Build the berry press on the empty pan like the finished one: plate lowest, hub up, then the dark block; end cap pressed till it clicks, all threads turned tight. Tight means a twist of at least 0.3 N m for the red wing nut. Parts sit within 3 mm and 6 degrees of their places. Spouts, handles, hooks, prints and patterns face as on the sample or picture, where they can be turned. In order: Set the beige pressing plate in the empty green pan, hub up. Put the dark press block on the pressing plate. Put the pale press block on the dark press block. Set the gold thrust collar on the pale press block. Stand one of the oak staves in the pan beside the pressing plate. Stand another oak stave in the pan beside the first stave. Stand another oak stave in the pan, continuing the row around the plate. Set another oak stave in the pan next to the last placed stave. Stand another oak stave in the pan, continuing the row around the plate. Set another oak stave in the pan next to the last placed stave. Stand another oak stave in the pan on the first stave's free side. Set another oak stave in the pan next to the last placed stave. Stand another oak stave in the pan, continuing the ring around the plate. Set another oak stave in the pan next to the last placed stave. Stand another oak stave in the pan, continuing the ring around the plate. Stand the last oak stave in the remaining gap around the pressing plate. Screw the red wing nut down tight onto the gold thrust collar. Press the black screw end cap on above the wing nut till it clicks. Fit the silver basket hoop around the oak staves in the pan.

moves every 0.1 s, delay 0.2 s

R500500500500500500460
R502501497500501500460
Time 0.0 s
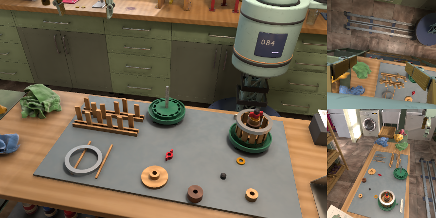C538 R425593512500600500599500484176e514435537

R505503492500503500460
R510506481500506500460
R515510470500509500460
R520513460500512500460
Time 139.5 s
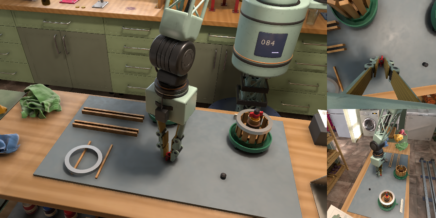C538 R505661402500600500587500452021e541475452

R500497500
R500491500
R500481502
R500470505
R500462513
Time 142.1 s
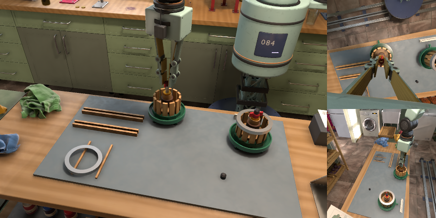C538 R503625453500600500587500452020e542435489

R500509501
R500509500
R499507500
R500506500
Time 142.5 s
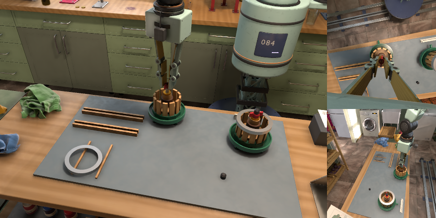C538 R503627453500600500587500452020e540436488

hold
hold
R500504500500506501500
R500502500500512501500
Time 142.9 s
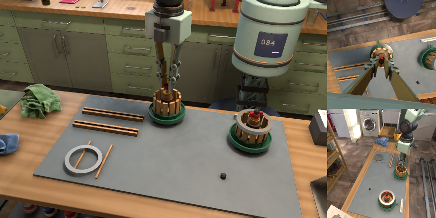C538 R503628453500600500587500452020e540437488

R500502500500518500500
R500502500500523501500
R500502500500531501500
R500502500500538500500
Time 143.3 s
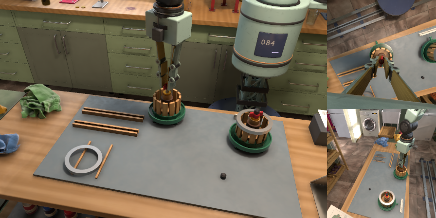C538 R503628453500600500577500436020e540437488

R500502500501541500500
R500502500501541500500
R500502500500541500500
R500502500500540500500
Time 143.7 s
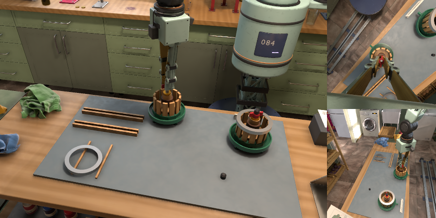C538 R503628453500600500533500406020e540437488

R500502500500535500500
R500502500500527500500
R500502500500516500500
hold
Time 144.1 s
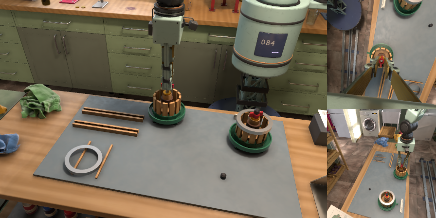C538 R503628453500600500486500401020e540437488

hold
hold
hold
R500502500500500500525
hold
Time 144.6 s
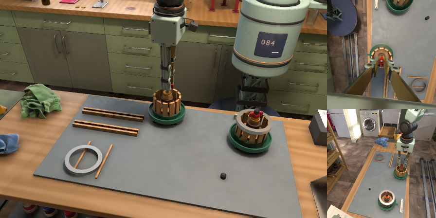C538 R503628453500600500472500404020e540437488

hold
hold
hold
hold
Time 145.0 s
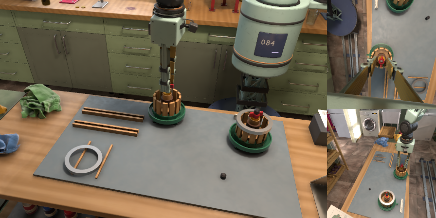C538 R503629453500600500472500404046e540437488

R496498503500499500500
R490495508500496500500
R486494512500493500500
R485497511500492500500
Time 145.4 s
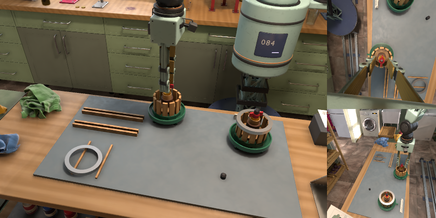C538 R502628454500600500473500404046e540437488

R488500511501493500500
R493501514501493500500
R498500515500493500500
R501500516500493500500
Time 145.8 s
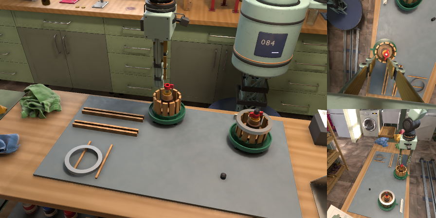C538 R497627459500600500484500401046e537436492

R504500514501492500500
R508500511501492500500
R512500506501493501500
R515501503500493500500
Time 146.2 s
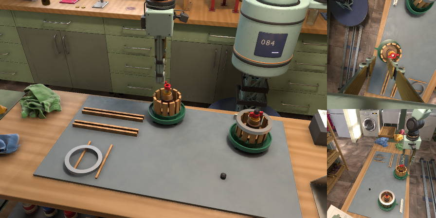C538 R498627465500600500495500400046e535435496

R516500500500492500500
R515500501501492500500
R514500499501493500500
R514501497500493499500
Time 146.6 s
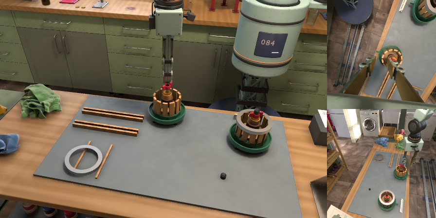C538 R504627466499600500506500400046e538434495

R512501493500493499500
R507500489500492499500
R503500485500492500500
R500501484500493500500
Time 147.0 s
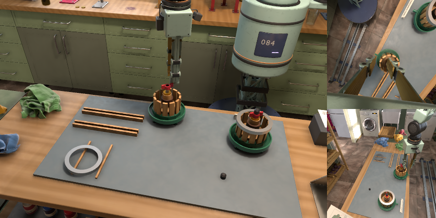C538 R509627464500600500516500401046e541433493

R497500484500493500500
R491500486500493500500
R486500489499493500500
R481500491498493500500
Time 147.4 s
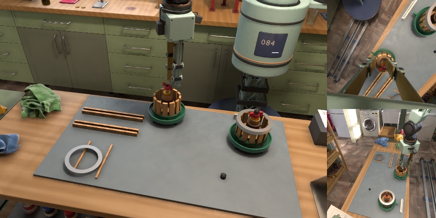C538 R509628458500600501527501404045e542434490

R482501494499492500500
R482501493499493500500
R483501493500493501500
R483500497500493501500
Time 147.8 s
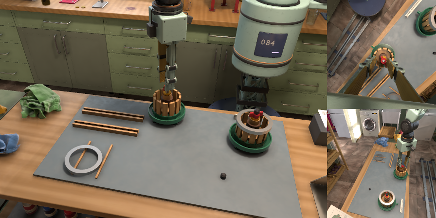C538 R501628454501600500537500407046e539437489

R485500501499492501500
R486500507499493501500
R488500512500493501500
R490500513500493501500
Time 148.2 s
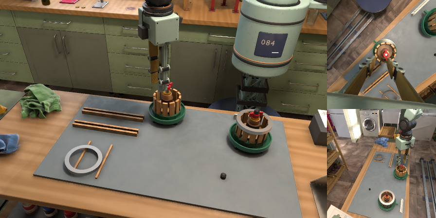C538 R495628454501600500547500412046e536439490

R495500513500493500500
R501500513500493500500
R506500512500492501500
R510500511500492501500
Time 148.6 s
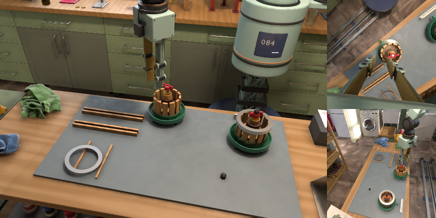C538 R492628458500600500555500416046e533439493

R512501511501492500500
R512501510501493500500
R512501508501493500500
R513500506500493500500
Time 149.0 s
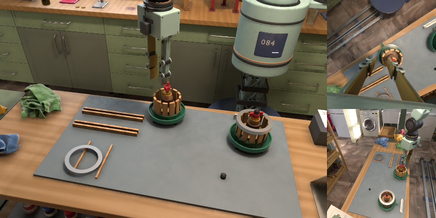C538 R495628463500600499564500423046e534437495

R513500501501492499500
R513500495501492499500
R512500490500493499500
R511501488500493500500
